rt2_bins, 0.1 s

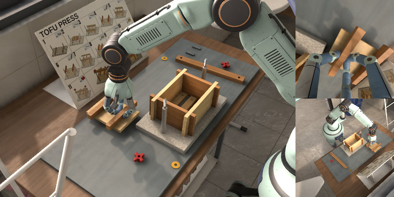R 502 175 60, 1 0 -100, 100 0 1, 11, tips 0 -19 145, 6 9 141, -6 9 141. Base. Camera -28 767 848, 43 -60 -68, -81 -59 1

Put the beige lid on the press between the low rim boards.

0 126 126 147 128 128 104 255 128 127 129 129 127 128 128 128 128 128 128 128
